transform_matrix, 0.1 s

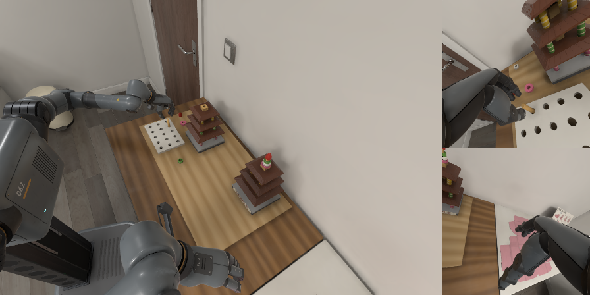R 561 -341 1095, 0 -1 -100, 96 -30 0, 96, tips 17 -13 122, 29 106 123, 6 107 125, -18 107 121. L 498 424 904, 1 1 -100, -87 -49 -2, 27, tips 17 -25 123, 25 -69 125, 6 -69 125, -13 -40 67. Base. Camera 530 -440 1664, 19 61 -77, 97 -24 5
right matrix: 0.296 0.955 0.002 0.561 0.955 -0.296 -0.010 -0.341 -0.009 0.005 -1.000 1.095; gripper: 0.096; thumb: 0.017 -0.013 0.122; index: 0.029 0.106 0.123; middle: 0.006 0.107 0.125; ring: -0.018 0.107 0.121
left matrix: 0.494 -0.869 0.012 0.498 -0.869 -0.494 0.010 0.424 -0.002 -0.015 -1.000 0.904; gripper: 0.027; thumb: 0.017 -0.025 0.123; index: 0.025 -0.069 0.125; middle: 0.006 -0.069 0.125; ring: -0.013 -0.040 0.067
base: 0.000 0.000 0.000

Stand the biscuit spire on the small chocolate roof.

left matrix: 0.494 -0.869 0.012 0.498 -0.869 -0.494 0.010 0.424 -0.002 -0.015 -1.000 0.903; gripper: 0.023; thumb: 0.017 -0.028 0.123; index: 0.025 -0.065 0.124; middle: 0.006 -0.066 0.124; ring: -0.013 -0.040 0.066
